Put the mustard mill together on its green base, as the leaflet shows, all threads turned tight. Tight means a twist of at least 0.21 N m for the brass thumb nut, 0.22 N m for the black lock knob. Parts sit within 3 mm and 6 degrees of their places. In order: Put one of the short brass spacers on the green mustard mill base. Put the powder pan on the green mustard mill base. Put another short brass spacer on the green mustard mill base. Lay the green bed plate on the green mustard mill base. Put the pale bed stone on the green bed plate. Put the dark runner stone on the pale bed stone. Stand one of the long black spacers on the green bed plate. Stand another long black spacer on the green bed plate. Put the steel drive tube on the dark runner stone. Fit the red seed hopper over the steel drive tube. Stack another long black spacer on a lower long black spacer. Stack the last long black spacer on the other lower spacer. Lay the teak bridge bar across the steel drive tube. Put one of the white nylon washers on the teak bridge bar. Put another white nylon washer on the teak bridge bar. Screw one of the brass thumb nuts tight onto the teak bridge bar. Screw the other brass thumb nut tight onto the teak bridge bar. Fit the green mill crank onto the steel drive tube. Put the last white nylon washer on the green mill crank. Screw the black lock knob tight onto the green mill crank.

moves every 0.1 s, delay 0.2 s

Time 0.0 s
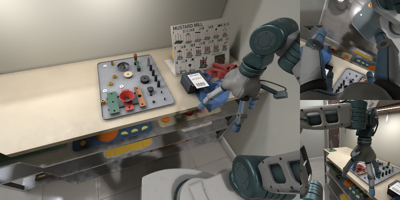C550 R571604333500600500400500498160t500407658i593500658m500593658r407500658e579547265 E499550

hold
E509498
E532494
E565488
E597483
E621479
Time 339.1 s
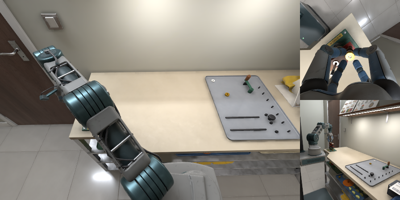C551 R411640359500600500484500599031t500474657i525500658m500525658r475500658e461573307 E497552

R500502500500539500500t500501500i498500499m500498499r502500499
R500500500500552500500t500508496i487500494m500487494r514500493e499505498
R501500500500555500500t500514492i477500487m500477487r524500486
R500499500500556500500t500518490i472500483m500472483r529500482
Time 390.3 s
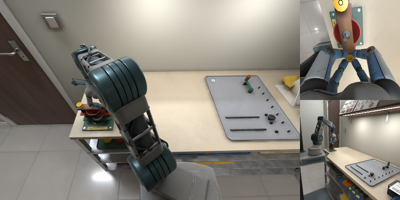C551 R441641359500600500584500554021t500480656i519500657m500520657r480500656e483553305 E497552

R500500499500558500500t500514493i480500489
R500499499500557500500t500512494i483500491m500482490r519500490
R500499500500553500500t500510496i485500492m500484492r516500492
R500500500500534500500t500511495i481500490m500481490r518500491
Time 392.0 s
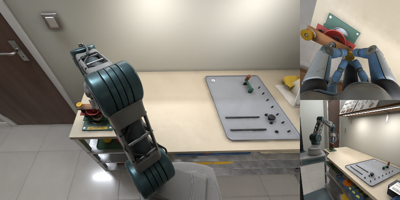C551 R441639359500600500599500488029t500476656i524500657m500524657r476500657e482554303 E497552

R500500500500444500500m500501500
R500500500500444500500
R500500500499444500500
R500500500499445500500
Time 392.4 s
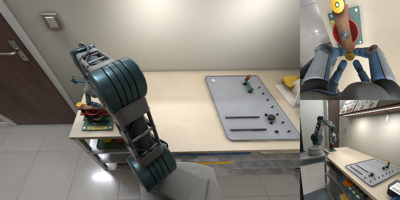C551 R441639360500600501575500566033t500474657i526500658m500526657r474500657e483553304 E497552

R500500500500445500500
R500500500500448500500e502499502
R501500500500467500500
hold
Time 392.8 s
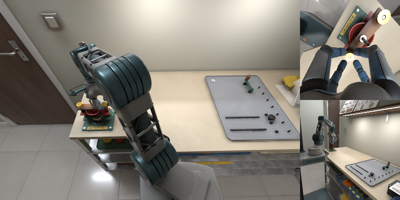C551 R441639360500600500503500600033t500474657i526500658m500526657r474500658e485552307 E497552

hold
hold
hold
R500503500t500505500i494500500m500495500r505500500
R500505500500504500500
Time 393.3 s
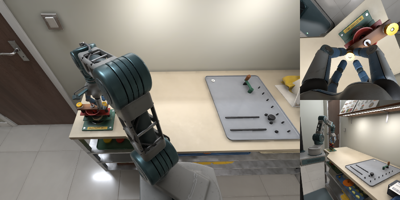C551 R442640360500600500484500599033t500474657i526500658m500526657r474500658e486552307 E497552

R500504500500523500500t500505500i494500500m500495500r505500500
R500501500500544500500t500501499i498500499m500499499r501500499
R500500500500554500500t500506497i490500495m500491496r509500496
R500500501500555500500t500511494i482500490m500483491r517500491
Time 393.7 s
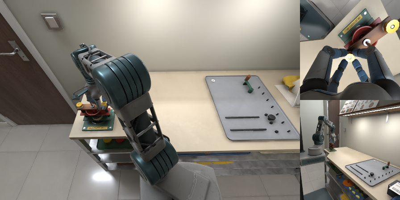C551 R442641359500600500498500600025t500478658i522500658m500522658r478500658e485552307 E497552

R501500500500556500500t500514493i478500488m500479489r522500488
R501500500500556500500t500512494i481500490m500481490r520500489
R500499500500556500500t500510495i484500491m500485492r517500491
R500499500500556500500t500508496i485500492m500486493r515500493
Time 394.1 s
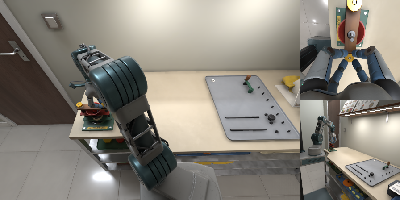C551 R442641360500600500571500570021t500480656i520500657m500520656r479500657e483553305 E497552

R500499500501557500500t500510496i482500491m500483492r517500492
R501500500501557500500t500512494i480500489m500480489r521500489
R500500500500557500500i479500489m500480490
R500500500500553500500t500511495i482500490m500483491r518500490
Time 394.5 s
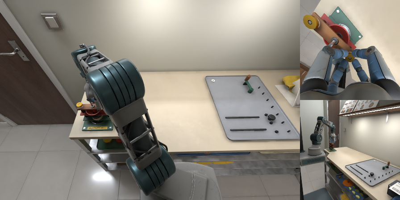C551 R442641359500600500600500495021t500480656i520500657m500520656r480500657e482554304 E497552

R500500500500534500500t500512494i479500488m500480489r521500488
Ri480500489r522500488
Rr523500488
hold
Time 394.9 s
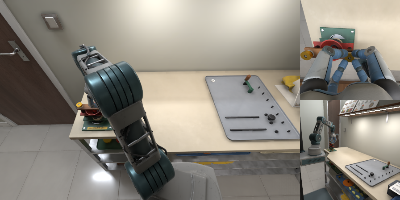C551 R442641360500600500574500432022t500480656i519500656m500520656r478500657e481554303 E497552

hold
R499497500t500510495i485500492m500485492r517500491
R499494500500497500500t500503499i495500498m500495498r506500498
R499494500500477500500t500499500i501500500m500501500r499500500e499500498
R500495500500456500500t500497500i503500500m500503500r497500500
R500499499500446500500
